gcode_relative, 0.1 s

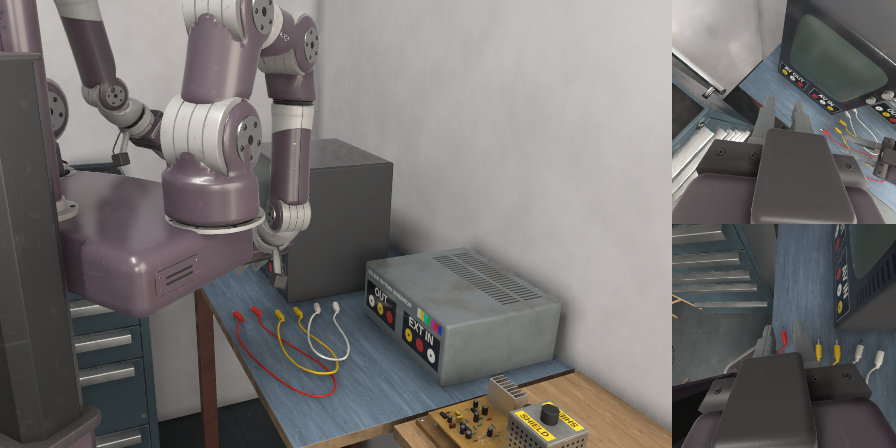R 347 -19 126, 32 65 -69, 90 -44 0, 27. L 402 195 300, 72 -8 -69, -11 -99 0, 26. Base. Camera -514 -676 585, 83 44 -33, 48 -88 3

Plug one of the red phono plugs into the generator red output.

T1 G91 G1 X-0.2 Y0.0 Z-10.8
T2 G91 G1 X-0.1 Y0.1 Z-10.8
